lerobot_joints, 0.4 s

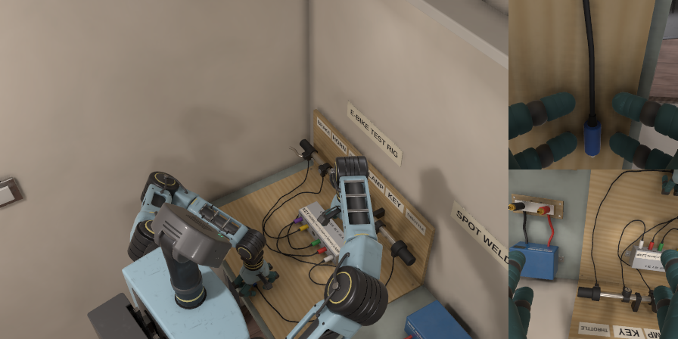R joints 137 13 -117 77 -43 90 143, 468 -45 1203, 0 0 -100, 0 100 0, 112, tips 19 -66 131, 19 66 131, -19 66 131, -19 -66 131. L joints 56 59 -91 124 58 -75 63, 334 194 807, 0 0 -100, -99 10 0, 25, tips 19 21 109, 19 -20 109, -19 -21 109, -19 21 109. Torso joints 723. Base. Camera -204 -709 2398, 38 59 -71, 80 -60 -7
{"right_j1.pos": 137.1, "right_j2.pos": 13.4, "right_j3.pos": -116.9, "right_j4.pos": 77.2, "right_j5.pos": -43.3, "right_j6.pos": 90.4, "right_j7.pos": 142.6, "right_grip.pos": 100, "right_thumb_x.pos": 18.6, "right_thumb_y.pos": -65.9, "right_thumb_z.pos": 131.2, "right_index_x.pos": 18.6, "right_index_y.pos": 65.7, "right_index_z.pos": 131.2, "right_middle_x.pos": -18.6, "right_middle_y.pos": 65.7, "right_middle_z.pos": 131.2, "right_ring_x.pos": -18.6, "right_ring_y.pos": -65.7, "right_ring_z.pos": 131.2, "left_j1.pos": 56.4, "left_j2.pos": 59.2, "left_j3.pos": -91.4, "left_j4.pos": 124.1, "left_j5.pos": 58.0, "left_j6.pos": -75.4, "left_j7.pos": 63.4, "left_grip.pos": 23, "left_thumb_x.pos": 18.5, "left_thumb_y.pos": 20.9, "left_thumb_z.pos": 109.4, "left_index_x.pos": 18.6, "left_index_y.pos": -20.5, "left_index_z.pos": 108.8, "left_middle_x.pos": -18.6, "left_middle_y.pos": -20.7, "left_middle_z.pos": 109.1, "left_ring_x.pos": -18.6, "left_ring_y.pos": 21.0, "left_ring_z.pos": 109.0, "t1.pos": 722.8, "forward.pos": 0.0, "left.pos": 0.0, "turn_left.pos": 0.0}

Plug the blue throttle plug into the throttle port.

{"right_j1.pos": 137.1, "right_j2.pos": 13.4, "right_j3.pos": -116.9, "right_j4.pos": 77.2, "right_j5.pos": -43.2, "right_j6.pos": 90.4, "right_j7.pos": 142.6, "right_grip.pos": 100, "right_thumb_x.pos": 18.6, "right_thumb_y.pos": -65.8, "right_thumb_z.pos": 131.2, "right_index_x.pos": 18.6, "right_index_y.pos": 65.7, "right_index_z.pos": 131.2, "right_middle_x.pos": -18.6, "right_middle_y.pos": 65.7, "right_middle_z.pos": 131.2, "right_ring_x.pos": -18.6, "right_ring_y.pos": -65.7, "right_ring_z.pos": 131.2, "left_j1.pos": 55.8, "left_j2.pos": 58.9, "left_j3.pos": -91.7, "left_j4.pos": 123.4, "left_j5.pos": 57.2, "left_j6.pos": -74.7, "left_j7.pos": 63.4, "left_grip.pos": 20, "left_thumb_x.pos": 18.5, "left_thumb_y.pos": 18.2, "left_thumb_z.pos": 109.3, "left_index_x.pos": 18.6, "left_index_y.pos": -17.9, "left_index_z.pos": 108.9, "left_middle_x.pos": -18.6, "left_middle_y.pos": -18.0, "left_middle_z.pos": 109.0, "left_ring_x.pos": -18.6, "left_ring_y.pos": 18.4, "left_ring_z.pos": 108.9, "t1.pos": 722.8, "forward.pos": -0.1, "left.pos": 0.0, "turn_left.pos": 0.0}
